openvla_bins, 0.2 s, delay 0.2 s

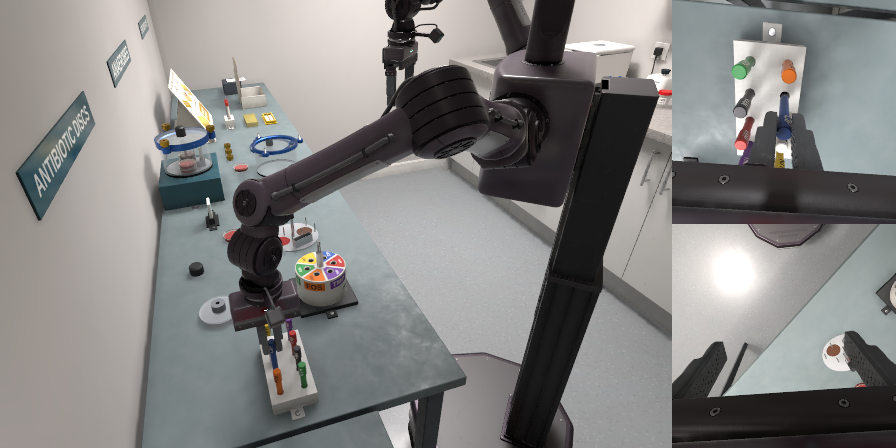R 164 -330 1091, 5 85 53, -47 48 -74, 110. L -115 217 767, 4 85 53, -96 19 -23, 12. Base. Camera 695, -4 -85 -53

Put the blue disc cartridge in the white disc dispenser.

128 128 128 128 128 128 255 134 91 133 128 128 128 1 128 128 128
